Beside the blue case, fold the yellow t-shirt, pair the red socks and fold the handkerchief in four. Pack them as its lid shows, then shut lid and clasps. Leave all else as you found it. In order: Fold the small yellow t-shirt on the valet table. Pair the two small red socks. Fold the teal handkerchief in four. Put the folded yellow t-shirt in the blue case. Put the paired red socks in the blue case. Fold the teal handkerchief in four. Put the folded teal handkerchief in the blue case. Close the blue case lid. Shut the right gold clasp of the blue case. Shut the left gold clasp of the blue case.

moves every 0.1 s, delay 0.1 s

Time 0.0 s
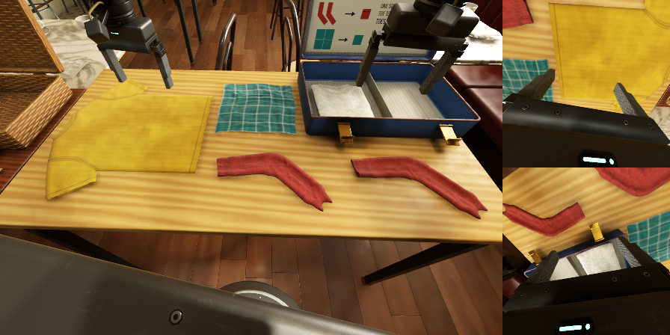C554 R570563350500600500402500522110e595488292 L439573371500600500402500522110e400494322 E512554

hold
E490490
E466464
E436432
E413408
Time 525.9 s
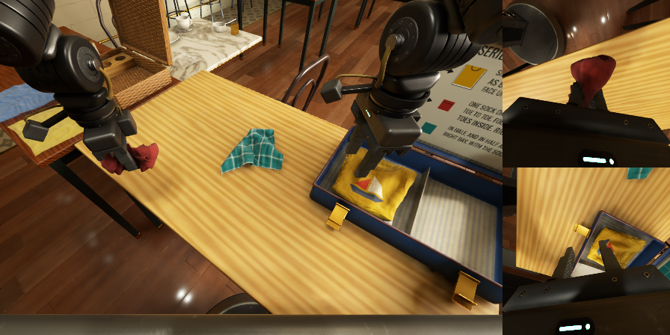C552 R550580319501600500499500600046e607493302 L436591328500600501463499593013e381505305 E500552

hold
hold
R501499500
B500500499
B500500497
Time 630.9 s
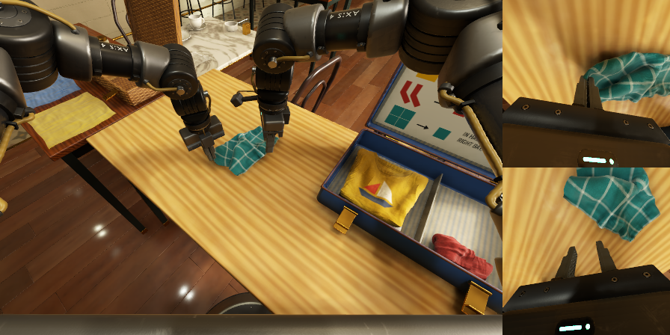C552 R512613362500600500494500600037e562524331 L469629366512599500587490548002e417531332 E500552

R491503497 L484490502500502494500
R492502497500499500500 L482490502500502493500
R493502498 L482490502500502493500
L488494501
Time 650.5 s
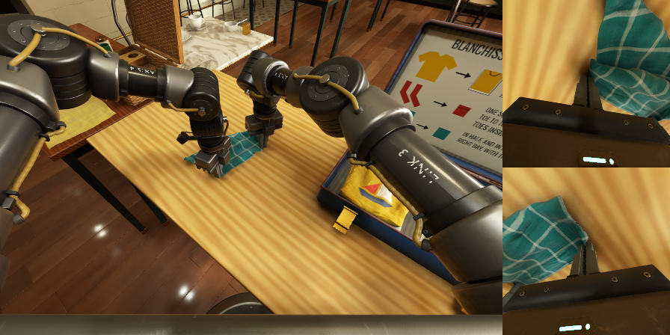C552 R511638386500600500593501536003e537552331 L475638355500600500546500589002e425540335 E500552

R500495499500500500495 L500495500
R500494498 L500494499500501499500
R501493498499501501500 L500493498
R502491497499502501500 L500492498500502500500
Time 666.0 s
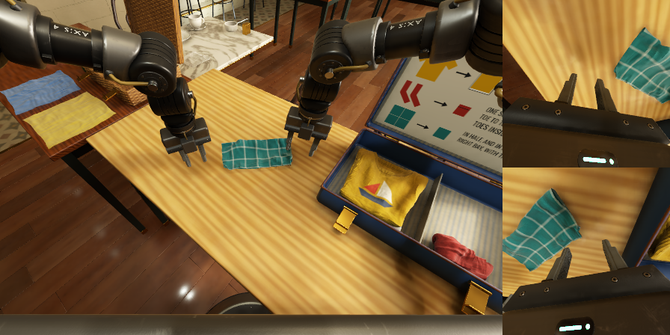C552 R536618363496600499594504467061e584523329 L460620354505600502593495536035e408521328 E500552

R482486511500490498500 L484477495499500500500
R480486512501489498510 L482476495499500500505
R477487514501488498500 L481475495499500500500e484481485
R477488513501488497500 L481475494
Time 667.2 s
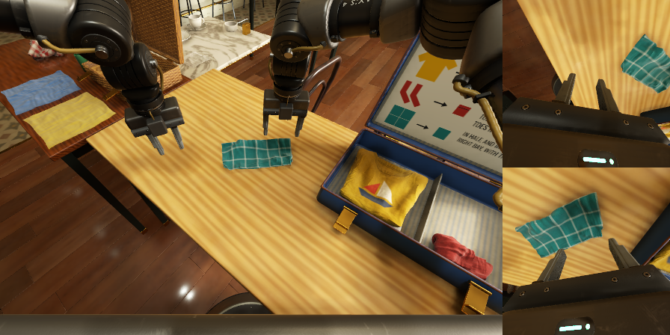C552 R523610371501600500600499492080e564518329 L449603350505600500593495536040e397511319 E500552

R500500500
hold
hold
R491507502500498500505
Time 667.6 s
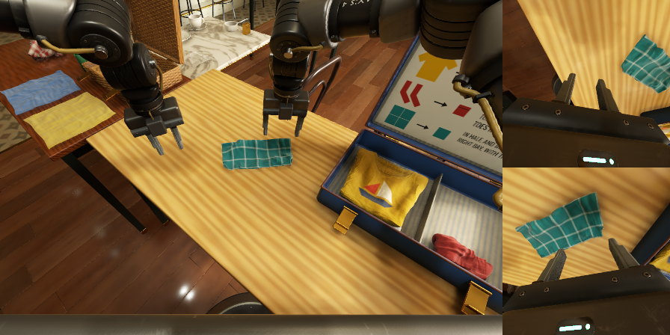C552 R523610371500600500600500492080e564518329 L449603350505600500593495536040e397511318 E500552

R483513504500496500508
R479517505500495500500
R479516506500496500508
R481516505500496500500
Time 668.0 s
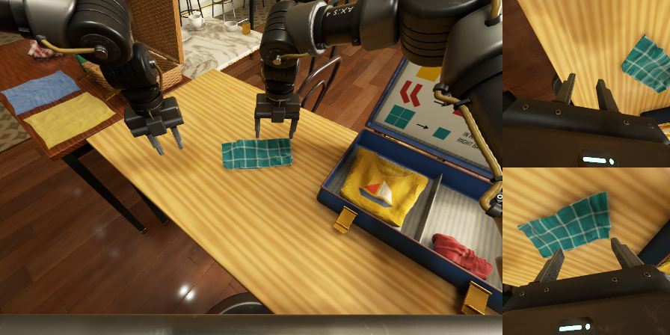C552 R517614372500600500600500496088e558522330 L449603350505600500593495536040e397511318 E500552

R483515504500496501500
R486514503500497501500
R489514503500498500503
R492514503500498500500
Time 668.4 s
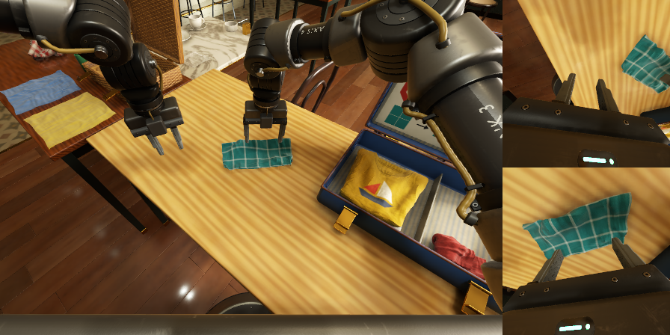C552 R510620374500600499600500501091e550528331 L449603350505600500593495536040e397511318 E500552

R494514502
R496513502501499500500
R496513502501498500500
R497513501
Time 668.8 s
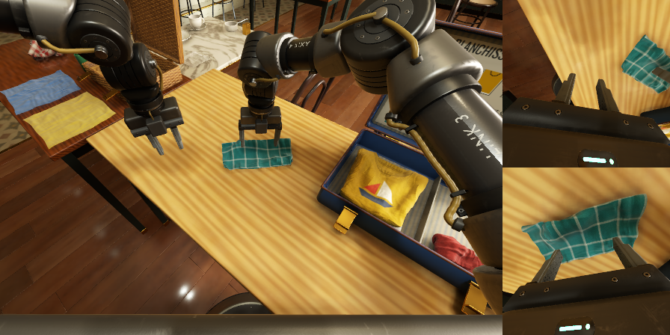C552 R507626375500600499600500503094e546532331 L449603350505600500593495536040e397511318 E500552

R497512501
R498512501500499500500e498515502
R498512501e498516502
R499511500
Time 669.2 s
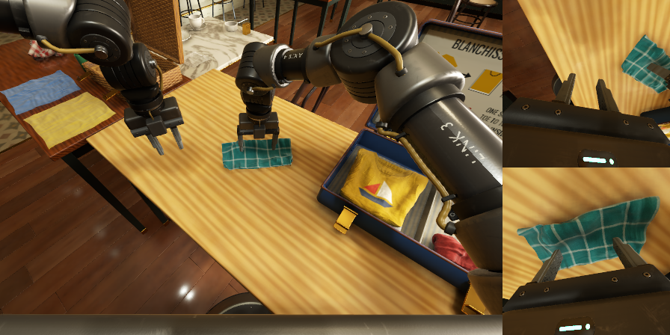C552 R506631376500600500600500505094e544537332 L449603350505600500593495536040e397511318 E500552

R499510500 L500500500
hold
R500502500
hold
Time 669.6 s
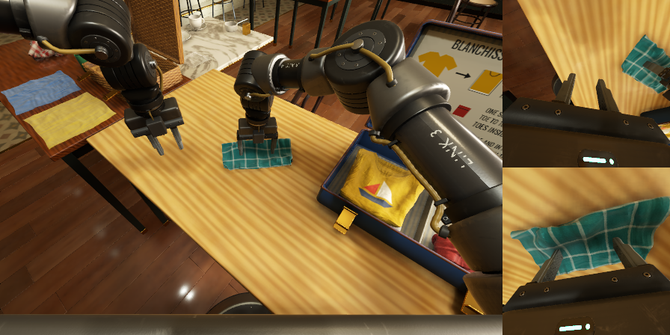C552 R505636376500600500600500506094e544542332 L449604350505600500593495536040e397511319 E500552

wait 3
R501500500
hold
hold
R500500500
hold
hold
R500501500
R500503500
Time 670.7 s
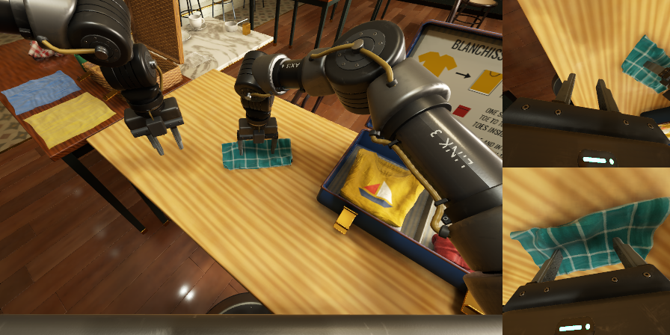C552 R506636376500600500600500506094e544542332 L449604350505600500593495536040e397511319 E500552

R500504500
R500503500
R500503500
R500503500
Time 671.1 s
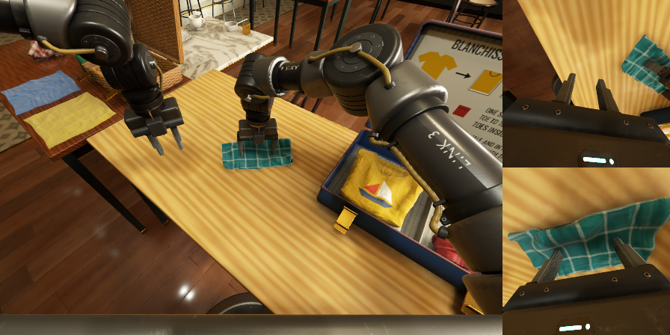C552 R506637376500600500600500506094e543543332 L449604350505600500593495536040e397511318 E500552

R500504500
R501504500
R501504499
R500503499
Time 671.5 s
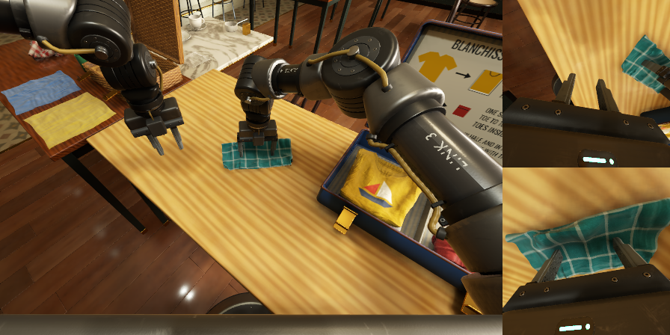C552 R506639376500600500600500506094e543544332 L449604350505600500593495536040e397511319 E500552

R500504499
hold
hold
R500504499499500500496
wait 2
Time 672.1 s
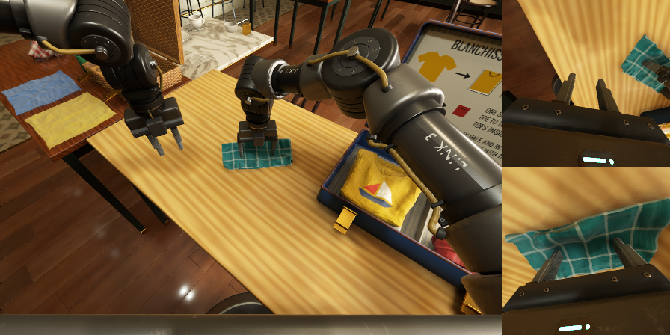C552 R506639377500600500600500506094e543544333 L449604351505600500593495536040e397511319 E500552

hold
R500503500500500500493
hold
hold
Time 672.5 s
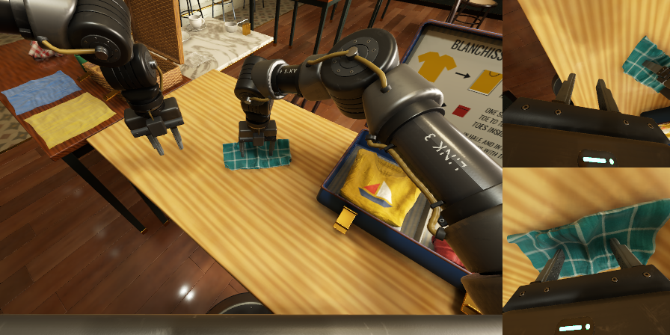C552 R506639377500600500600500505084e543544333 L449604351505600500593495536040e397511319 E500552

R501504500
R501504500500500500494
hold
R500503499499500500494
hold
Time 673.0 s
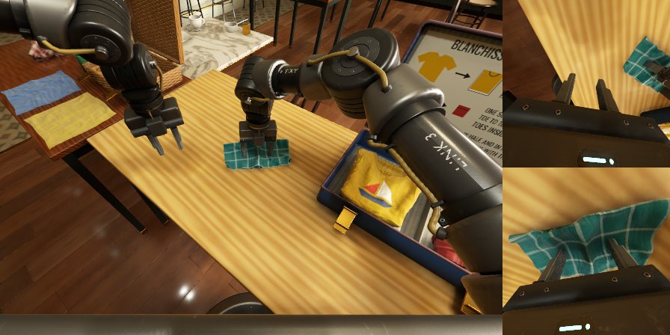C552 R506639377500600500600500505078e543544333 L449604351505600500593495536040e397511319 E500552

R500504499
hold
R500504499500500500493
hold
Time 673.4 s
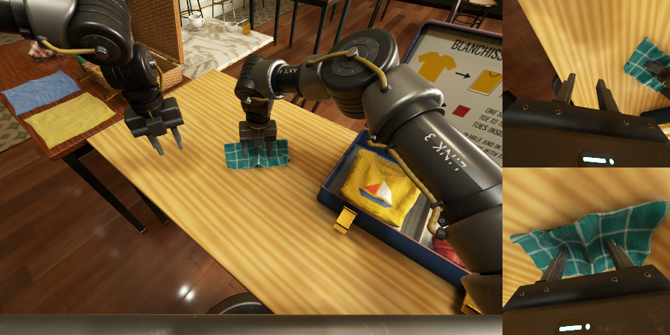C552 R506639377500600500600500505073e543544333 L449604351505600500593495536040e397511319 E500552

hold
hold
R500503500500500500494
hold
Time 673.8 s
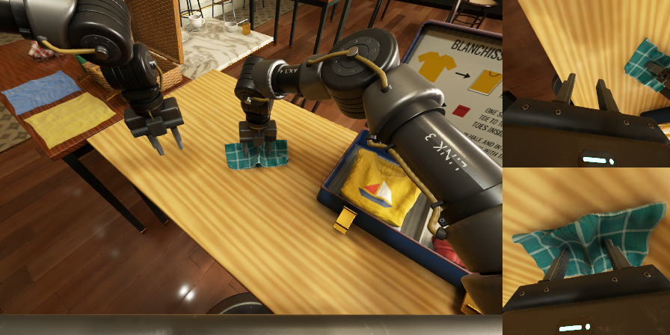C552 R506639377500600500600500505060e543544333 L449604351505600500593495536040e397511319 E500552

R500504500499500500494
hold
R501504499500500500497
hold
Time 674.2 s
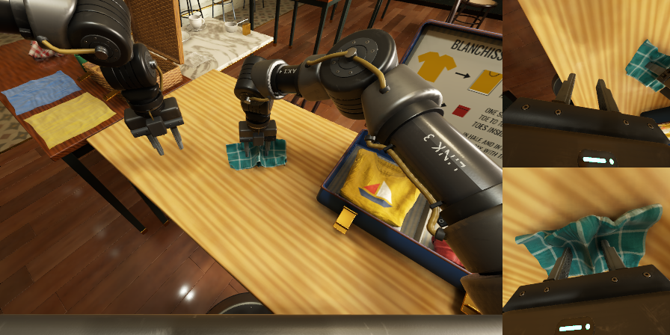C552 R506639377500600500600500505052e543544333 L449604351505600500593495536040e397511319 E500552

R500503499500500500496
hold
R500504500499499500494
hold
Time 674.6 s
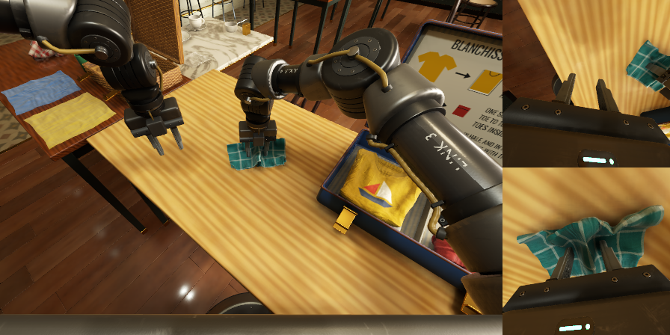C552 R506639377500600500600500505043e543544333 L449604351505600500593495536040e397511319 E500552

R500503499500500500497
hold
R501504500
hold
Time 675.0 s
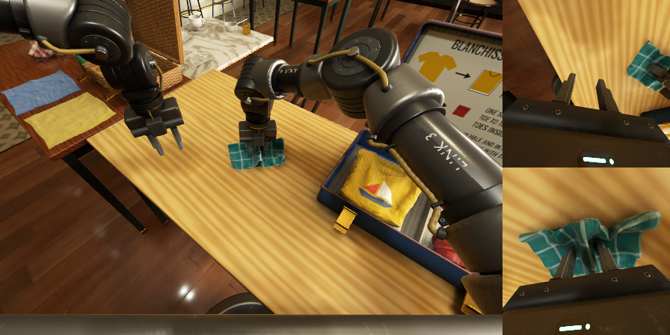C552 R506639377500600500600500506040e543544333 L449604350505600500593495536040e397511319 E500552

hold
hold
R500504499499500500496
hold
hold
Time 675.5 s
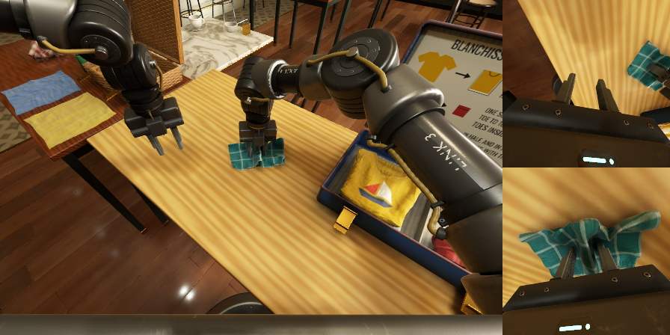C552 R506639377500600500600500505036e543544333 L449604351505600500593495536040e397511319 E500552

hold
R501503500500500500495
hold
R500504500500500500494
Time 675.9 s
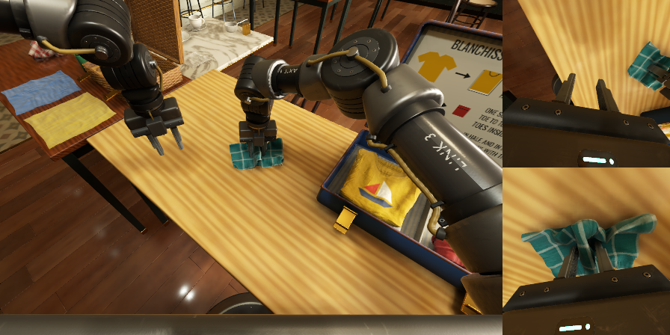C552 R506639377500600500600500505031e543544333 L449604351505600500593495536040e397511319 E500552

hold
R500503499500500500495
hold
R500504500499500500495
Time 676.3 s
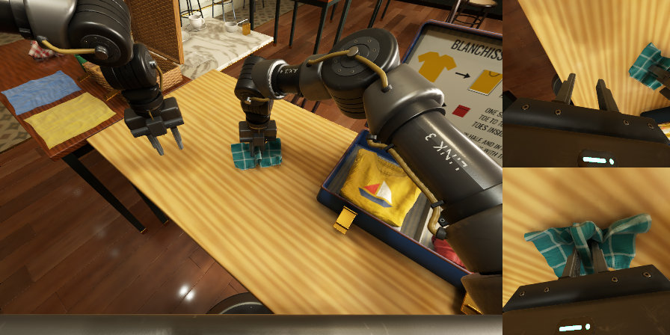C552 R506639377500600500600500505021e543544333 L449604351505600500593495536040e397511319 E500552

hold
R501504499500500500494
hold
R501503500500500500496
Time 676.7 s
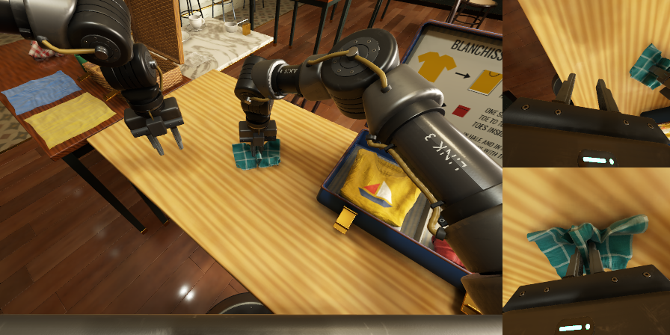C552 R506639377500600500600500505012e543544333 L449604351505600500593495536040e397511319 E500552

hold
R500504499499500500495
R500504499499500500495
hold
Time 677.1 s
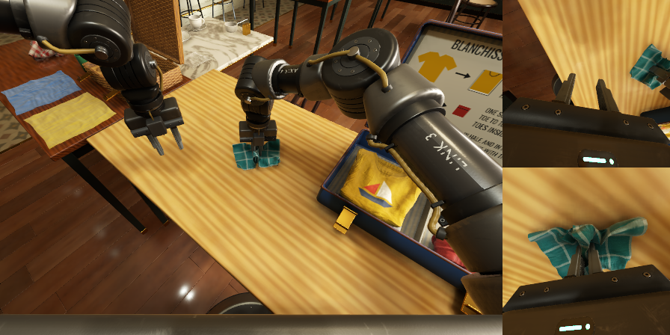C552 R506639377500600500600500505009e543544333 L449604351505600500593495536040e397511319 E500552

hold
hold
R500503499
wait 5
R501502500
R501501500
R501499500
R500497499
R500495499
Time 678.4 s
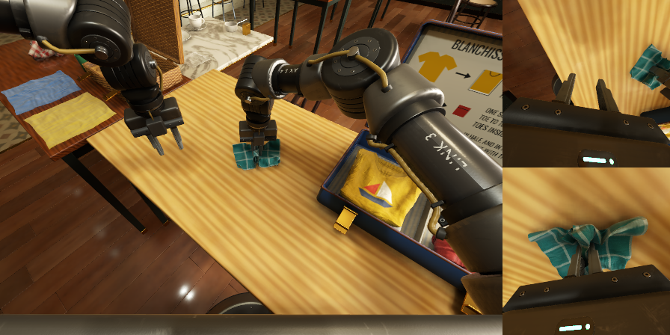C552 R506638377500600499600500505009e543544332 L449604350505600500593495536040e397511319 E500552

R500492500
R500491500
R500489500
R500488500
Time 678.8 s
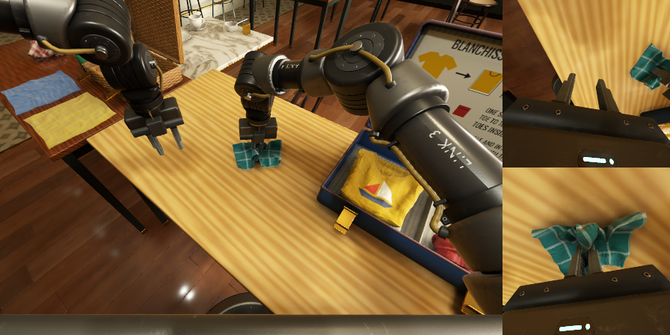C552 R506636376500600499600500505008e544542332 L449604350505600500593495536040e397511319 E500552

R500487500
R500487500
R500487500
R500487499
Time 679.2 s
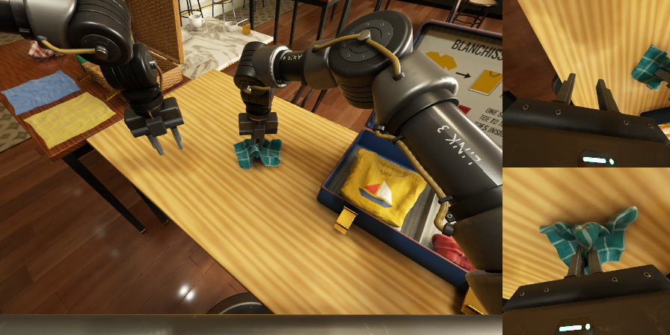C552 R506630376500600500600500505008e544538332 L449604350505600500593495536040e397511319 E500552

R500488499
R500488500
R500490500
R500492500
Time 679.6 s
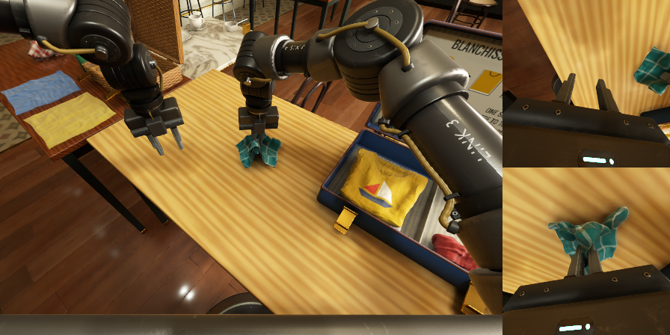C552 R506625376500600500600500505008e545535332 L449604350505600500593495536040e397511319 E500552

R500495500
hold
hold
hold
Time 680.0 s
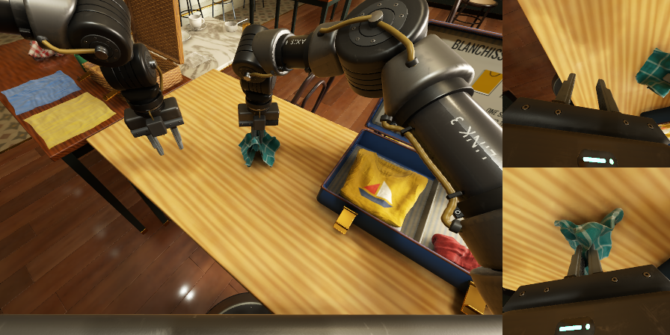C552 R506623376500600499600500505008e545533331 L449604350505600500593495536040e397511319 E500552

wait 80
R500497500501499500500
R500495500501498500500
R501493500500497500500
R501494500499496500500
R501494500500495500500
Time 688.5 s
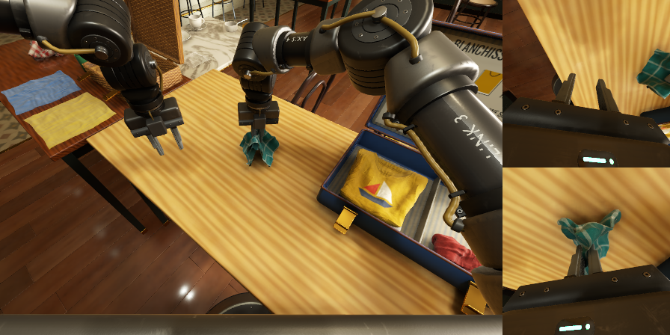C552 R506621377500600500600500509008e545531331 L449604350505600500593495536040e397511319 E500552

R500495500500494500500
R500494500500494500500
R500494501500493500500
R500495501500492500500
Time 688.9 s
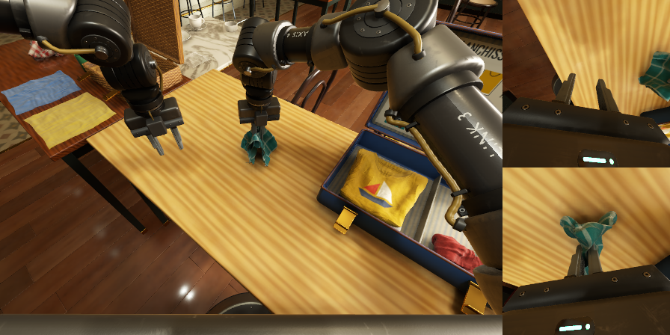C552 R506619377500600500599500516008e545530331 L449604350505600500593495536040e397511319 E500552

R501496500500492500500
R501496500501492500500
R501496501501491500500
R501497501500491500500
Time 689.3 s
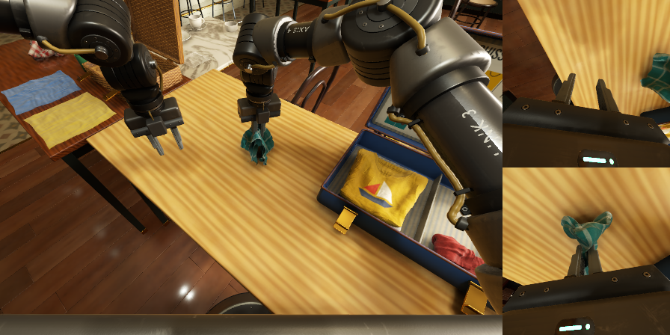C552 R506617377500600500596500527008e545528330 L449604350505600500593495536040e397511318 E500552

R500497501500490500500
R500497501501488499500
R501497502501486499500e501499499
R501497502501484500500
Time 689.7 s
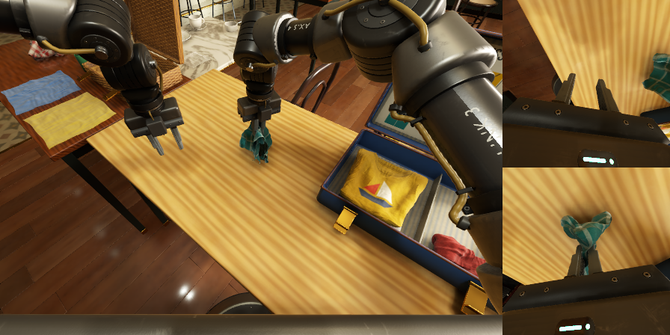C552 R506616377500600501591499541008e544526330 L449604350505600500593495536040e397511318 E500552

R502498502501483500500
R502498502502482500500e505498501
R501498502502482500500
R501498502501485500500
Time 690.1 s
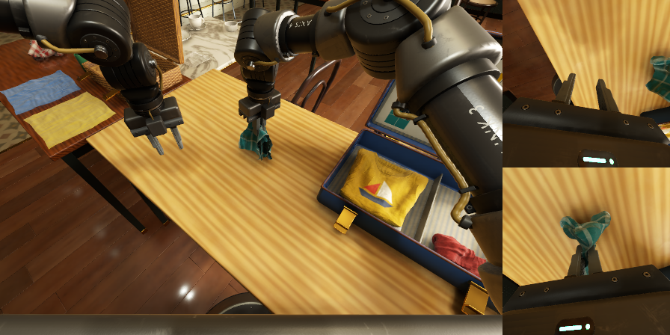C552 R507615378500600503576498565008e546525330 L449604350505600500593495536040e397511319 E500552

R501498501501489500500
R500498501501490500500
R501499501501489500500
R501499501501487500500e504501501
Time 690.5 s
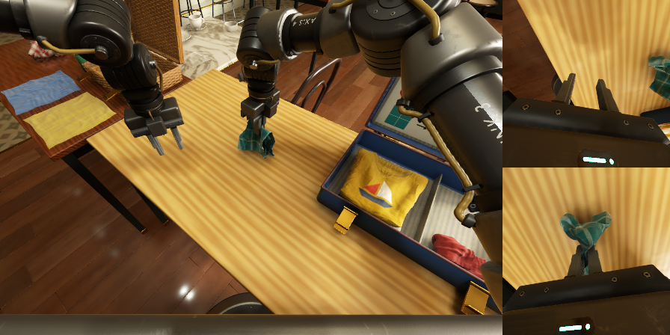C552 R507614379499600505565497576008e546524329 L449604350505600500593495536040e397511319 E500552

R501499502502484500500
R501499502502483499500
R501499502502483499500
R500499501502484499500e503499500
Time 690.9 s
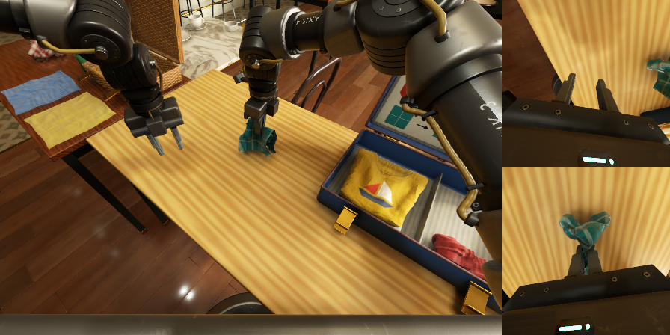C552 R507614380499600507545494589008e548523329 L449604350505600500593495536040e397511318 E500552

R501499502502484499500
R501499502502484499500e505501501
R502499502502485499500
R501500502503485499500
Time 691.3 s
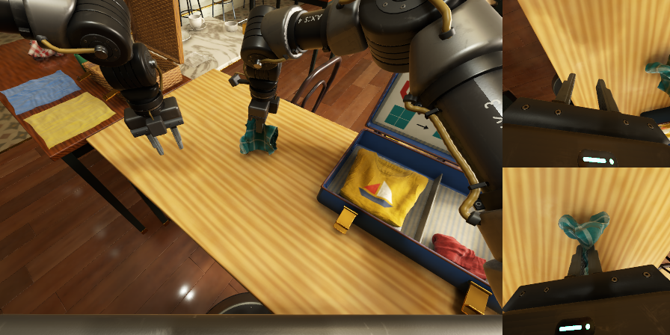C552 R508614381498600509526492596008e549523329 L449603350505600500593495536040e397511318 E500552

R501500502503485499500
R501499502503486499500
R501499502502486499500e504499500
R500499501502486499500e505503502
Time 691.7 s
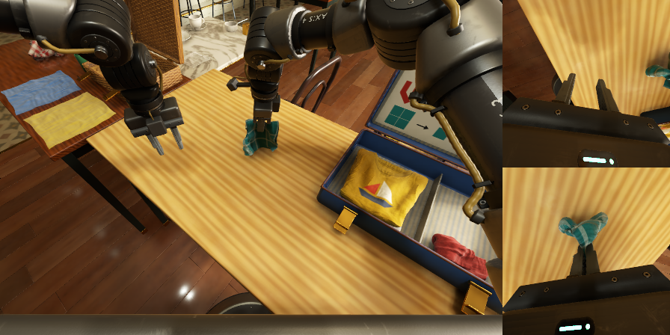C552 R508614381498599513505487599003e550521329 L449604350505600500593495536040e397511319 E500552

R500500501503486499500
R501499502503486498500
R501499502503487499500
R500499501502492499500
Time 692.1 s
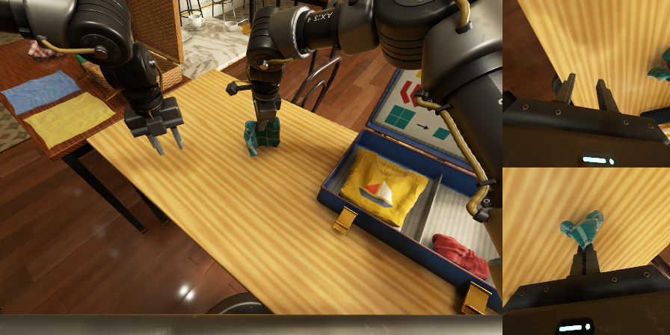C552 R508614382497599516484484597003e552521330 L449604350505600500593495536040e397511318 E500552

R501500500501497500500
hold
hold
hold
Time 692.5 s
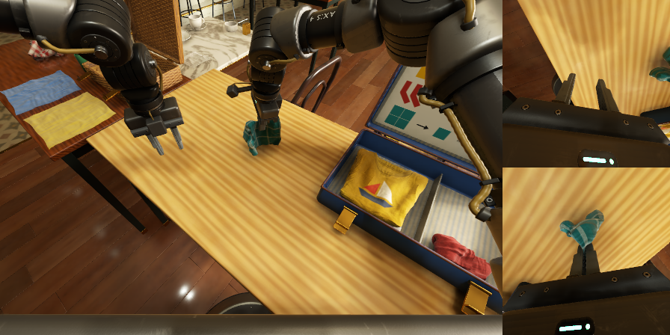C552 R509613382496598517477482596003e553521329 L449604350505600500593495536040e397511318 E500552

hold
hold
hold
hold
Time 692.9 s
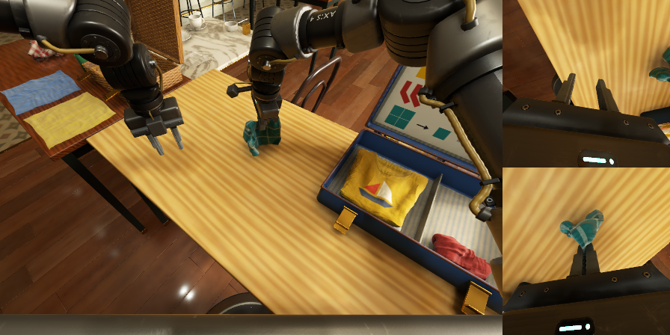C552 R509613382496598517477482596003e553521329 L449604350505600500593495536040e397511319 E500552

hold
hold
hold
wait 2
R500497502501500500500
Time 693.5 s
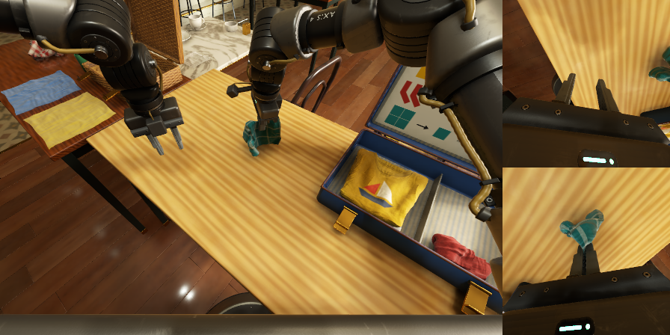C552 R508613382496598517477482596003e553521329 L449604350505600500593495536040e397511318 E500552

R499493504502500500500
R499490506503500501500
R499489507503500501500
R499488508503500501500
